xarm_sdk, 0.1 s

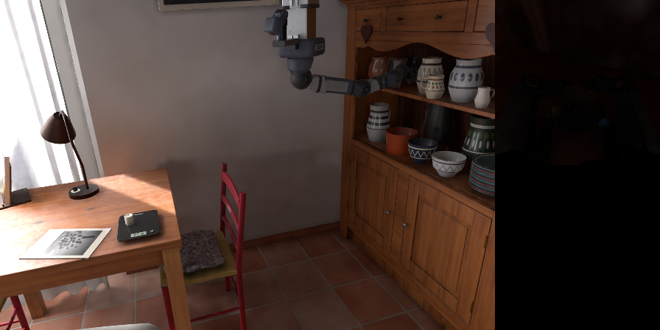R -674 454 440, -92 30 -25, 39 62 -68, 39, tips 0 -24 142, 22 0 142, 6 31 144, -32 -6 145. Base. Camera 1649 733 788, -78 -51 -37, -53 85 -6
arm.set_servo_cartesian([-674.5, 454.1, 439.6, -109.8, -43.5, 85.7])
arm.set_gripper_position(221)
arm.move_thumb(0.0, -23.6, 142.3)
arm.move_index(22.2, -0.2, 141.7)
arm.move_middle(6.1, 31.4, 144.4)
arm.move_ring(-32.2, -6.3, 145.0)
base.move(0.0, 0.0, 0.0)

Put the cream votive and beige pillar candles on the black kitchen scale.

arm.set_servo_cartesian([-674.6, 454.2, 440.2, -109.8, -43.5, 85.7])
arm.set_gripper_position(136)
arm.move_thumb(0.0, -23.3, 142.2)
arm.move_index(20.2, -0.5, 141.3)
arm.move_middle(-6.4, 14.4, 137.9)
arm.move_ring(-12.6, 6.2, 137.0)
base.move(0.2, 0.0, 0.0)
